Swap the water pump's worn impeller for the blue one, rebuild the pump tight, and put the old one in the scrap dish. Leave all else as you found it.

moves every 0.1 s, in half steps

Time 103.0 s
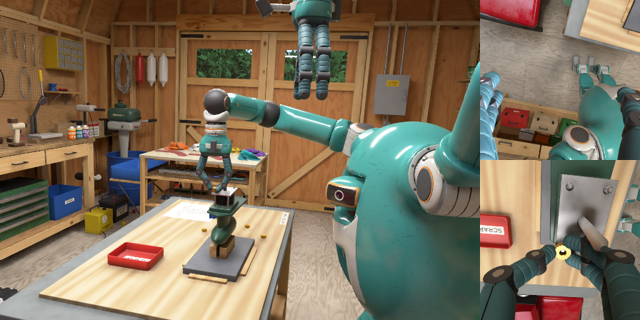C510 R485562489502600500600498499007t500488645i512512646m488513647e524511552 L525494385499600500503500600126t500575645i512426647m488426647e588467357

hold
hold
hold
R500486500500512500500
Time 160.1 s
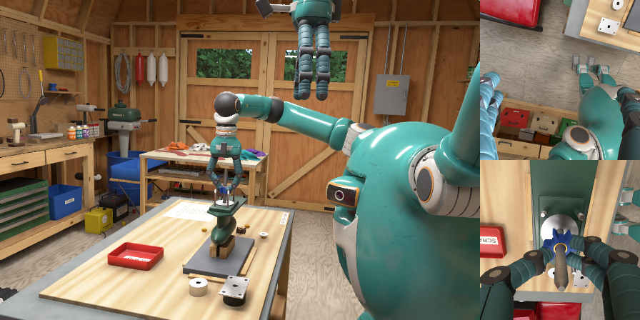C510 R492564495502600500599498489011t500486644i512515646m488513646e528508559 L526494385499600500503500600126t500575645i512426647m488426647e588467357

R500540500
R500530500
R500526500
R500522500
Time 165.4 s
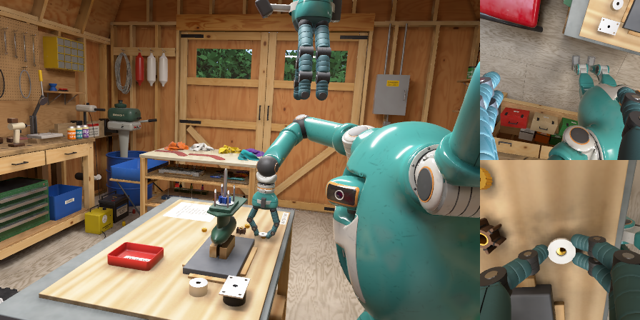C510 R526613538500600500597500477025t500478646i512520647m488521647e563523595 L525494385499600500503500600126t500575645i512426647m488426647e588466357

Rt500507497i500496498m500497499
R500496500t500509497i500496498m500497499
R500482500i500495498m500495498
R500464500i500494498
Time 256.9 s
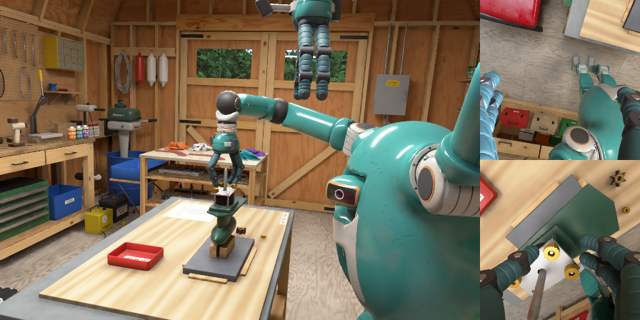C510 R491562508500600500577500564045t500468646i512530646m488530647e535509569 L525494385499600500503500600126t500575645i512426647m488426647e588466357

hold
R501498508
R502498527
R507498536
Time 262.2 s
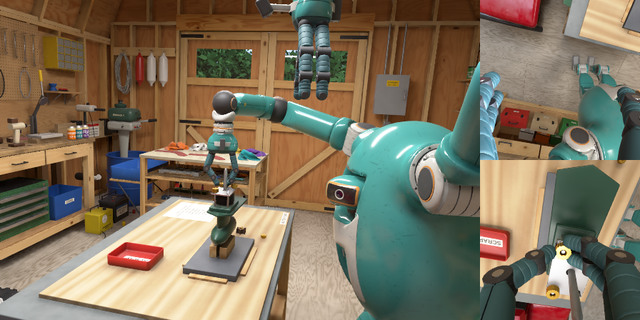C510 R489562506500600499600500503010t500487645i512512646m488515647e533507566 L526494385499600500503501600126t500575645i512426647m488426647e588466357

R499496498501496502500t500497500i500503500m500504500
R499486498501484502500t500497500
R502476499500470500500i500501499
R505466502500462500500
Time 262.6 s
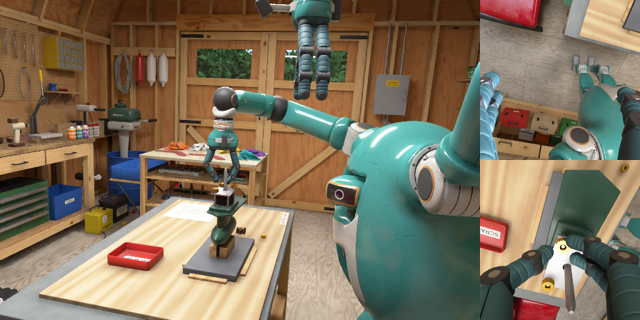C510 R489559506500600499598500518016t500484645i512515646m488519647e533506566 L525494385499600500503500600126t500575645i512426647m488426647e588466357

R518464514500468500500t500499500i500502500
R547478540t500498500m500500499
R573500562500504500500i500503501
R586526572500518500500t500498501
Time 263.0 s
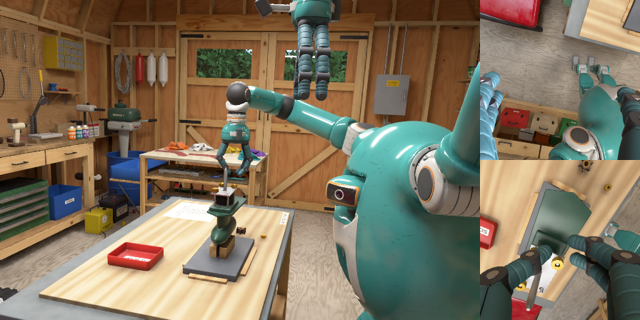C510 R500556515499600499597501525018t500482645i512517646m488518646e541505575 L525494385499600500503500600126t500575645i512426647m488426647e588466357

R586548572500524500500
R579566566501530497500
R570580559501534497500
R561592552499534498500m500499500
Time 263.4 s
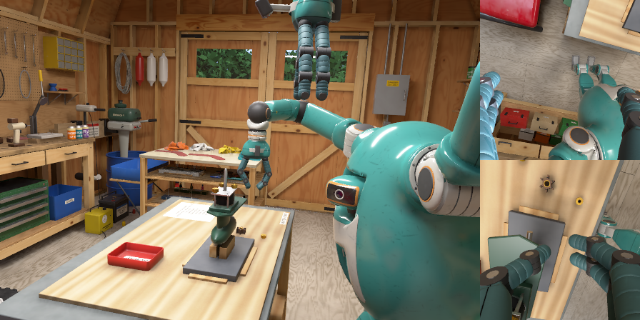C510 R516571530500600500600500502020t500481646i512518647m488519646e558508589 L525494385499600500503500600126t500575645i512426647m488426647e588466357

R551602545499534498500e555520532
R541610535500532500500e539522524
R529612525500526500500e519530516
R519608516500518500500e498536505
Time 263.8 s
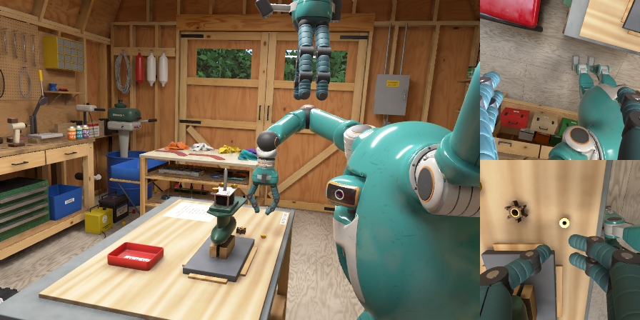C510 R525595537500600500598500481020t500481646i512518647m488518646e567513595 L526494385499600500503500600126t500575645i512426647m488426647e588466357

R512596508500512500500
R504572505
R501546502
R501520502
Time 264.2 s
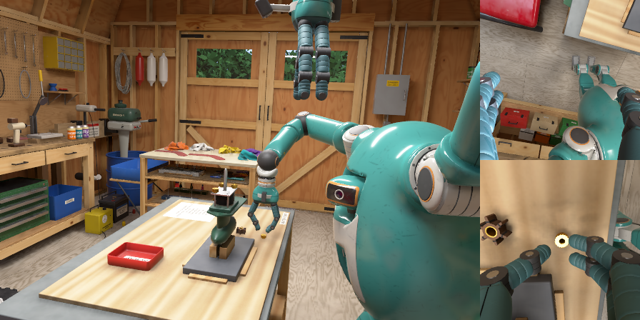C510 R526609538500600500597500477020t500481646i512518647m488518646e565520595 L525494385499600500503500600126t500575645i512426647m488426647e588466357

R500506500
R500500500
hold
R500504500
R499514503
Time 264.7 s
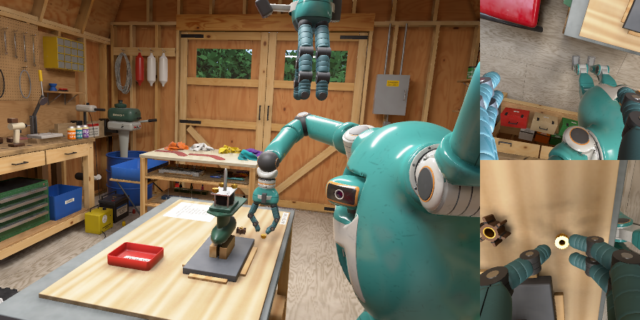C510 R526610538500600500597500477020t500481646i512518647m488518646e564521595 L525494385499600500503500600126t500575645i512426647m488426647e588466357

R499522503
R499524503
R501520502
R500512500
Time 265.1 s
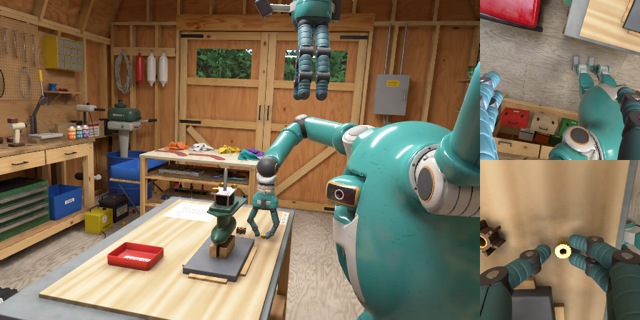C510 R526614538500600500597500477020t500481646i512518647m488518646e564523595 L525494385499600500503501600126t500575645i512426647m488426647e588466357

hold
hold
Rt500503500i500498500m500498500
R502500499499500498500t500506500i500495500m500496500
Rm500496500
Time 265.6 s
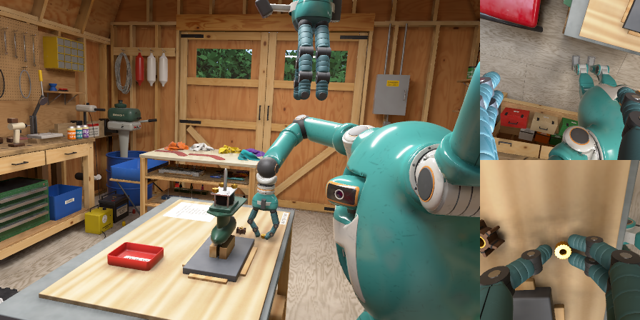C510 R526615538500600500597500477015t500484646i512516647m488516646e563523595 L525494385499600500503501600126t500575645i512426647m488426647e588466357

R500500500500502500500t500506500i500495500m500496500
Rt500506499i500495500m500496500
Rt500501499i500499500m500498500
Rt500505498i500497499m500497499
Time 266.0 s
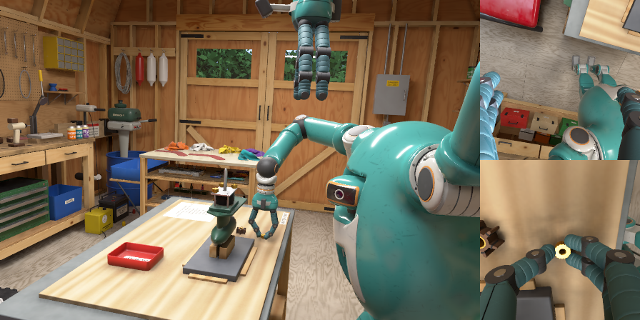C510 R526614538500600500597500476010t500486646i512513647m488514647e563523595 L525494385499600500503500600126t500575645i512426647m488426647e588466357

Rt500509496i500494497m500495498
R501496502t500512495i500492497m500492497
R504476500i500492497
R509452496i500491497m500492497
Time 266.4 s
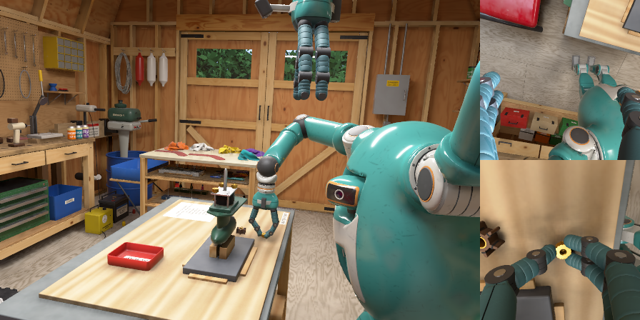C510 R526612538500600500597500476007t500488645i512512647m488513647e564522595 L525494385499600500503501600126t500575645i512426647m488426647e588466357

R513422489500496500500
R512400480502494499500
R502390467502490499500e499454492
R492390456499484498500e481458484
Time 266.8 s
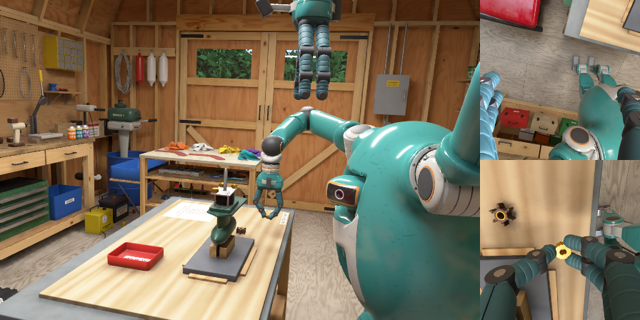C510 R528592534500600500598500481007t500488645i512512647m488513646e567514595 L526494385499600500503501600126t500575645i512426647m488426647e588466357

R479392446499480498500e460466475
R470398439500478500500e444472466
R463402433500478500500e434472457
R458410428499478498500e429472448
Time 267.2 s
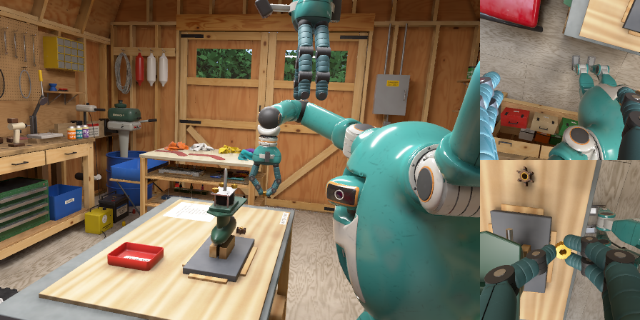C510 R522569521500600500600500496007t500488645i512512647m488513646e556507588 L525494385499600499503501600126t500575645i512426647m488426647e588466357

R450416425500476500500
R446422420500478500500
R440430416500480500500
R434438416500482500500
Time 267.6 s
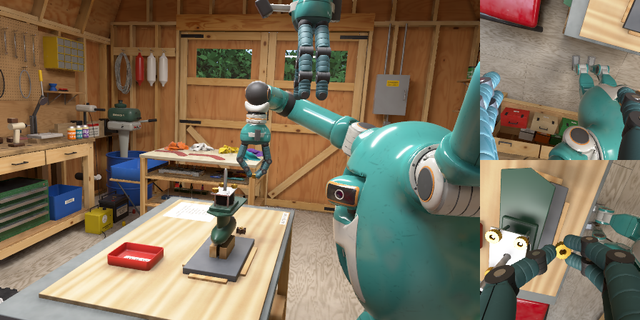C510 R511552503501600500599499513007t500488645i512512647m488513646e540501572 L525494385499600499503501600126t500575645i512426647m488426647e588466357

R429458420500488500500
R428480429501492502500
R443504453
R463520476
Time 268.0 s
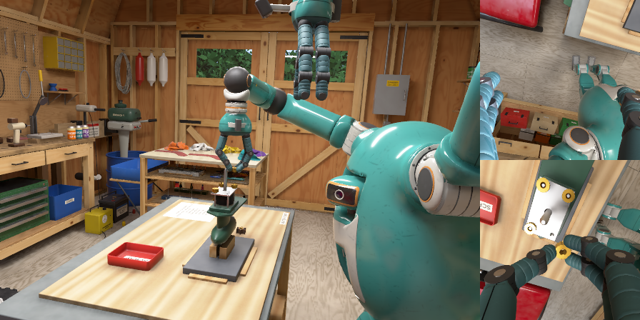C510 R497547488501600501598499520007t500488645i512512647m488513646e529500555 L525494385499600499503501600126t500575645i512426647m488426647e588466357

R482518492
R495506498498500501500
hold
hold
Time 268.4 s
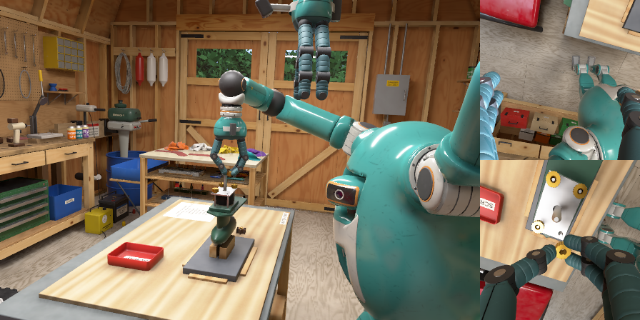C510 R494549487501600500598499520007t500488645i512512647m488513646e528501553 L526494385499600500503501600126t500575645i512426647m488426647e588466357

R500508500500482500500
R500516500501458502500
R500522500501438502500
R499526498501424502500e497518503
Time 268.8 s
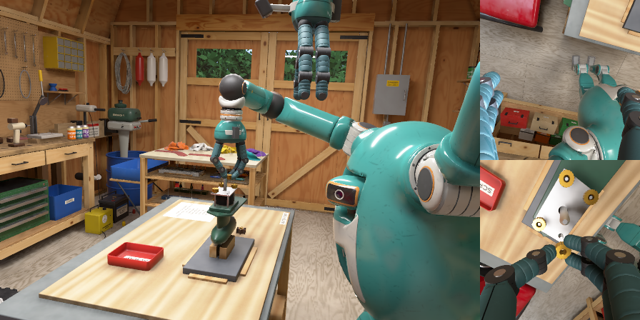C510 R494552487500600500589500546007t500488645i512512647m488513646e527504554 L525494385499600500503500600126t500575645i512426647m488426647e588466357

R499528498501420502500e497518503
R499526498500424500500
R499522498500442500500
R499514498500460500500
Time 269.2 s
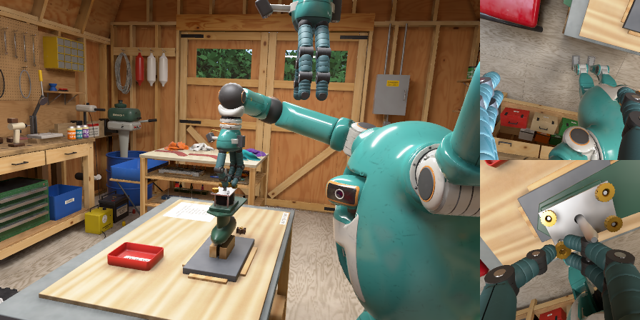C510 R494558487500600500553500585007t500488645i512512647m488513646e526508554 L525494385499600500503500600126t500575645i512426647m488426647e588466357

R502512499500480500500
R502514499
R500514500t500510496i500491496m500491496
R498512501
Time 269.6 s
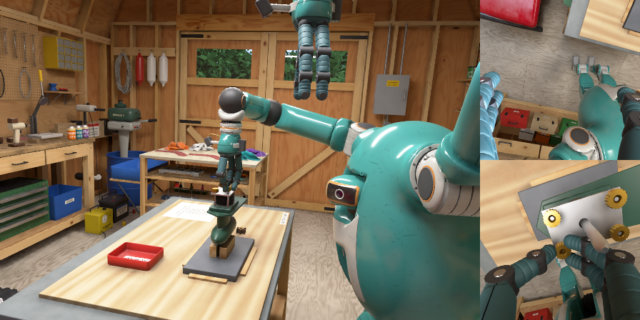C510 R494561486500600500545500589007t500488645i512512647m488513646e526510554 L525494385499600500503501600126t500575645i512426647m488426647e588466357

R498508501500512500500
R498504501500532500500
R499500503498566501500
R497500503498588501500
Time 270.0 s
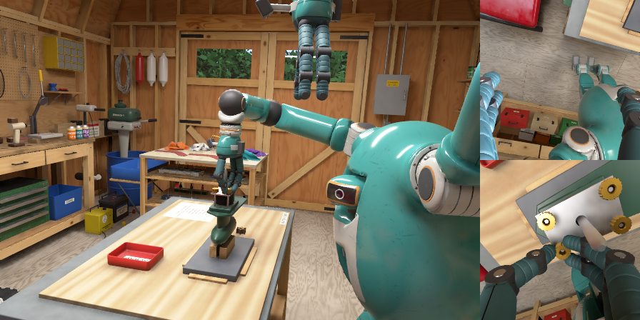C510 R494562486500600500566501575007t500488646i512511646m488512646e526510555 L526494385499600500503500600126t500575645i512426647m488426647e588466357

R496500501499562498500
R498500501500524500500
R498500501500504500500
hold
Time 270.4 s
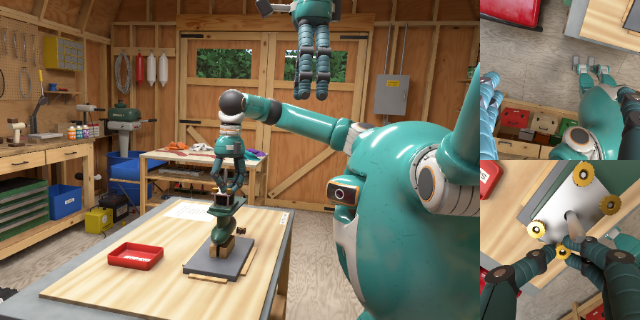C510 R494562487500600500585500553007t500488646i512511646m488513646e526509555 L525494385499600500503501600126t500575645i512426647m488426647e588466357

hold
R498500501500496500500t500508497i500495498m500494498
R498500501500494500500t500503499i500498499m500498499
R499500503t500499500i500501500m500501500
